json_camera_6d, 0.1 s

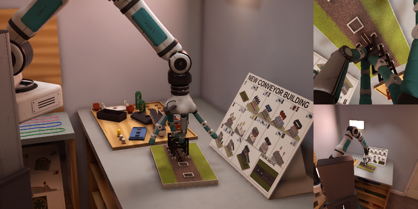R 79 108 1518, 3 96 27, -16 -26 95, 5, tips 0 -10 147, 101 -33 138, 7 8 148, -7 8 148, -105 -34 136. Base. Camera 661, -2 -95 -30
{"arm": {"position": [0.079, 0.108, 1.518], "rotation": [-0.986, 0.072, -0.149, -0.163, -0.265, 0.950], "gripper": 0.005, "thumb": [0.000, -0.010, 0.147], "index": [0.101, -0.033, 0.138], "middle": [0.007, 0.008, 0.148], "ring": [-0.007, 0.008, 0.148], "little": [-0.105, -0.034, 0.136]}, "base": [0.000, 0.000, 0.000]}

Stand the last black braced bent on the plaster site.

{"arm": {"position": [0.079, 0.110, 1.519], "rotation": [-0.986, 0.070, -0.149, -0.163, -0.278, 0.947], "gripper": 0.000, "thumb": [0.000, -0.006, 0.145], "index": [0.101, -0.033, 0.138], "middle": [0.003, 0.005, 0.145], "ring": [-0.003, 0.004, 0.145], "little": [-0.106, -0.034, 0.135]}, "base": [0.000, 0.000, 0.000]}
